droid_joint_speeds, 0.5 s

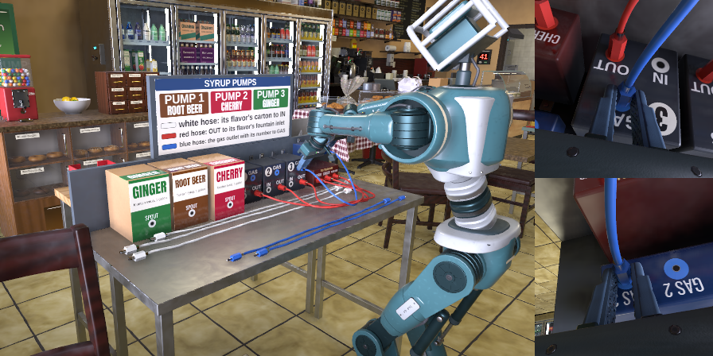R joints 97 33 -113 65 -98 46 -140, 704 -256 946, 57 1 -82, -1 100 0, 16. L joints 86 -2 -102 55 -119 61 -111, 653 -43 907, 57 -2 -82, 1 100 -2, 16. Torso joints 390. Base. Camera -481 1197 1326, 71 -65 -27, -68 -74 2

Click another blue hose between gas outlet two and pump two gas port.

[0.00, 0.00, 0.00, 0.01, 0.00, 0.00, 0.00, 0.74, 0.00, 0.00, 0.00, 0.00, 0.00, 0.00, 0.00, 0.74, 0.000, -0.001, 0.000, -0.001]
